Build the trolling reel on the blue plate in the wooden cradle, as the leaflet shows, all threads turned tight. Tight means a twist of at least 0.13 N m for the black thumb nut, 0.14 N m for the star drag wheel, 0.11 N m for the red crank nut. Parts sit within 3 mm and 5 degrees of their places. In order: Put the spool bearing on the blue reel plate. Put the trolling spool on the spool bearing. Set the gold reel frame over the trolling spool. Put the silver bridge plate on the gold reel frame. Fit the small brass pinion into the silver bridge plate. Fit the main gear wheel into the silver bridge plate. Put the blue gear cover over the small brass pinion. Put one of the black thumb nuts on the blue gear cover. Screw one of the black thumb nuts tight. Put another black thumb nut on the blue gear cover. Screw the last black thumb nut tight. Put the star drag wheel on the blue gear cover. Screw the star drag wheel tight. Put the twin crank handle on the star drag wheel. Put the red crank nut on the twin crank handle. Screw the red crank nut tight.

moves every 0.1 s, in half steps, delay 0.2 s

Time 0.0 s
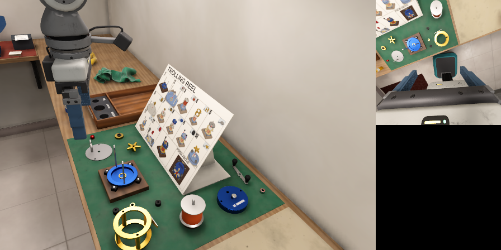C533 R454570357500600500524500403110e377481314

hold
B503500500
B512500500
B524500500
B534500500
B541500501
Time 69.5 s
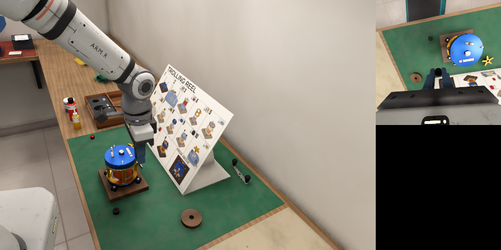C533 R473620388501600500453501588016e422502337

R468530512
R485528508500496500500
hold
R500506500
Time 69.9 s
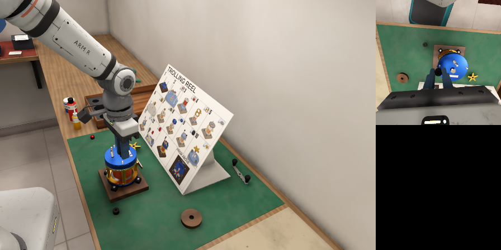C533 R462623393500600500436500577016e419502338

hold
hold
hold
R500506500
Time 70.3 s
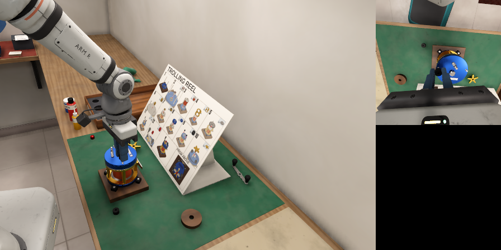C533 R461625393500600500436500577016e420502339

R500512500
R500514500
R500510500
R500510500
R500512500
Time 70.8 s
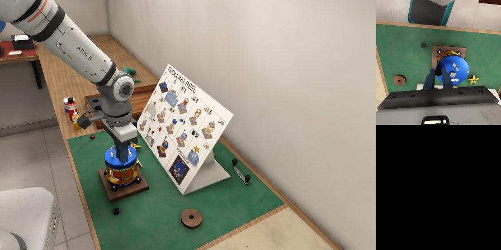C533 R461627393500600500436500577016e421503341

R500512500
R500508500
hold
hold
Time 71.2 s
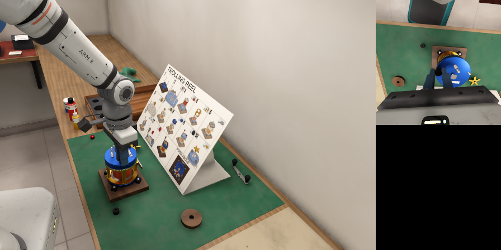C533 R461629393500600500436500577016e422503342

R500502500500542500500
R500502500500586500500
R500502500500612500500
R500502500500614500500
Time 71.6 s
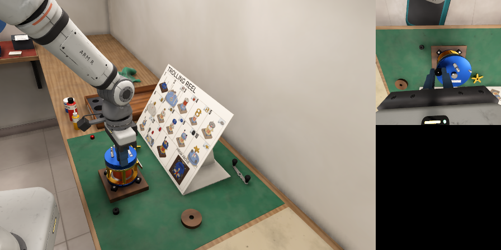C533 R461629393500600500451500587016e422503342

R500502500500614500500
R500502500500614500500
R500502500500614500500
R500502500500614500500
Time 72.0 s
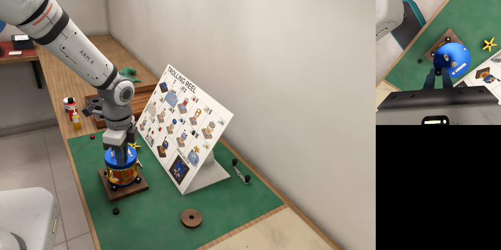C533 R461629393500600500526500597016e422503342

R501502498500614500500
R501502498500614500500
R501502498500614500500
R501502498500616500500
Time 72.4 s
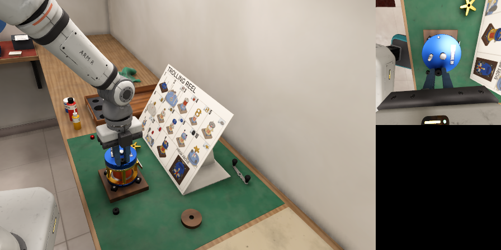C533 R461629393500600500587500550016e422503342

R501502498500616500500
R501502498500614500500
R501502498498614499500
R501502498498614499500
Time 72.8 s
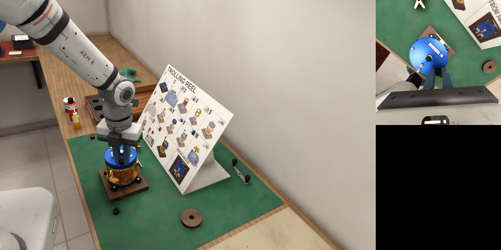C533 R461629393499600500593501464016e422503342

R500502500498614499500
R500502500500614500500
R500502500500614500500
R500502500500614500500
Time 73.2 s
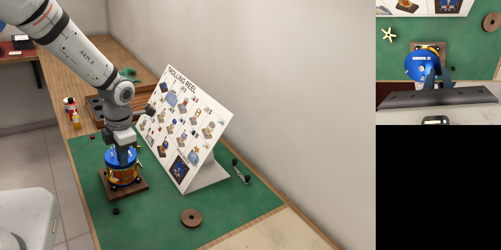C533 R461629393500600500549500413016e422503342

R500502500500614500500
R500502500500614500500
R500502500500614500500
R500500500500614500500
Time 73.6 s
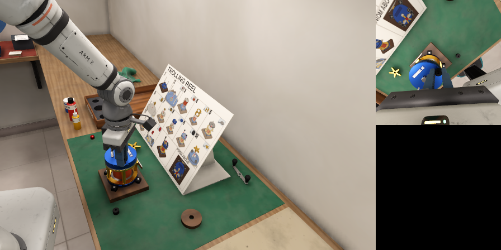C533 R461629393500600500473500404016e422503342

R500500500500614500500
R500500500500614500500
R500500500500614500500
R500500500500614500500
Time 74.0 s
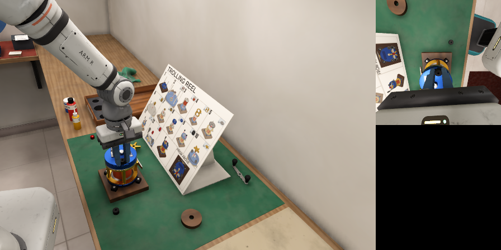C533 R461629393500600500408500460016e422503342

R500500500500612500500
R500500500500604500500
R500500500500568500500
R500500500500530500500
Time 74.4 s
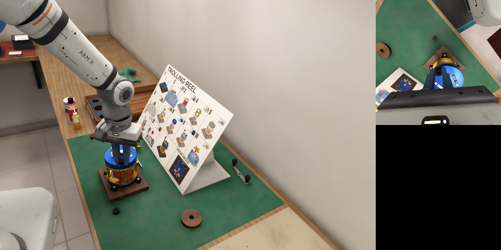C533 R461629393500600500406500535016e422503342

hold
hold
R500500500500500500510
R500500500500500500509
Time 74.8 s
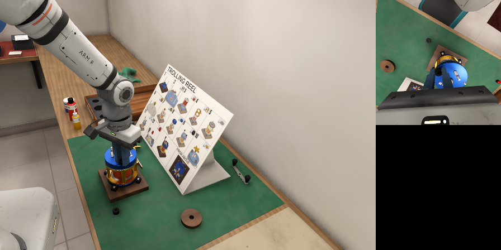C533 R461629393500600500412500547016e422503342

hold
hold
R500500500500492500500
R500500500500454500500
R500500500500410500500
